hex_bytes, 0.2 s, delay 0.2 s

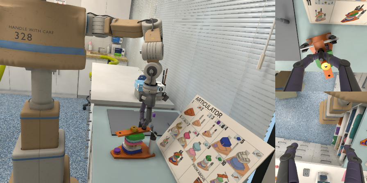R -554 86 676, 0 100 0, 94 0 33, 126, tips 0 -74 146, 0 74 147. L 83 378 753, 0 100 -1, 28 -1 -96, 3, tips 0 11 145, 0 -9 143. Base. Camera 509, 5 30 95, 99 -15 0

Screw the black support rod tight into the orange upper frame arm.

8008008008008008000008008008008008008007E08047F5800800800FFF80087684280076E85A800800800
